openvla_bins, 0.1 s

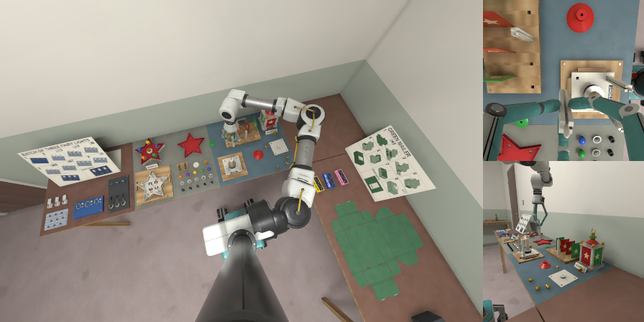R -53 -134 1012, 1 36 93, -25 91 -34, 12, tips 0 -10 199, 12 7 199, -12 7 199. Base. Camera 1140, 0 -36 -93

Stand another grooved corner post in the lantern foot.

116 142 136 128 128 128 0 128 128 128 128 128 128 128 128 128 128 128 128
